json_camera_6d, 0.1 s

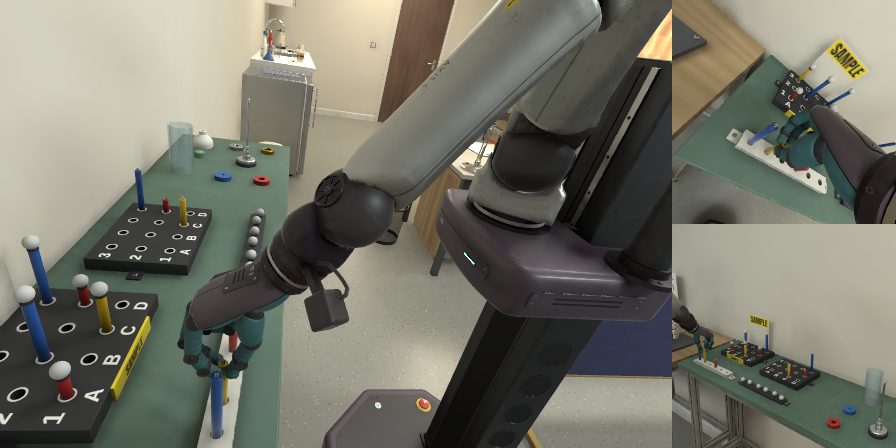R -125 161 408, -15 87 47, -98 -9 -16, 2, tips 16 39 125, 21 56 121, 4 57 121, -10 40 66, -22 39 59. Base. Camera 1283, 15 -87 -47
{"arm": {"position": [-0.125, 0.161, 0.408], "rotation": [0.100, 0.489, -0.867, -0.983, -0.085, -0.161], "gripper": 0.002, "thumb": [0.016, 0.039, 0.125], "index": [0.021, 0.056, 0.121], "middle": [0.004, 0.057, 0.121], "ring": [-0.010, 0.040, 0.066], "little": [-0.022, 0.039, 0.059]}, "base": [0.000, 0.000, 0.000]}

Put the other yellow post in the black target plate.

{"arm": {"position": [-0.125, 0.162, 0.408], "rotation": [0.100, 0.489, -0.867, -0.983, -0.086, -0.161], "gripper": 0.000, "thumb": [0.015, 0.054, 0.119], "index": [0.021, 0.050, 0.119], "middle": [0.004, 0.053, 0.118], "ring": [-0.010, 0.040, 0.066], "little": [-0.021, 0.039, 0.059]}, "base": [0.000, 0.000, 0.000]}
